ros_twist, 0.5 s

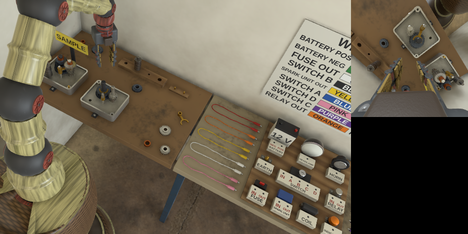R 570 145 165, 0 -1 -100, -84 54 0, 43. Base. Camera -192 -467 1169, 56 18 -81, 50 -85 16

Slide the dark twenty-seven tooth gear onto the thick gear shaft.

twist: {linear: {x: 0.165, y: 0.147, z: -0.062}, angular: {x: 0.01, y: 0.01, z: 0.02}}
gripper: {position: 0.043}
cmd_vel: {linear: {x: 0.000, y: 0.000}, angular: {z: 0.000}}
